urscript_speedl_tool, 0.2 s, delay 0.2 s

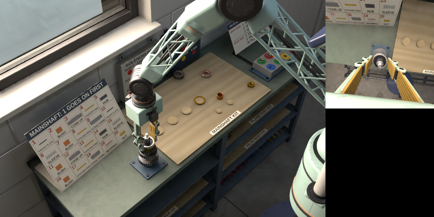R -91 1361 1075, 0 100 0, 73 0 68, 58. Camera 1531, -1 74 68, 100 2 0

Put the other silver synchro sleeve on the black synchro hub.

speedl(in_tool([-0.001, 0.000, 0.010, 0.00, 0.00, 0.00]), a=5)
rq_move(184)
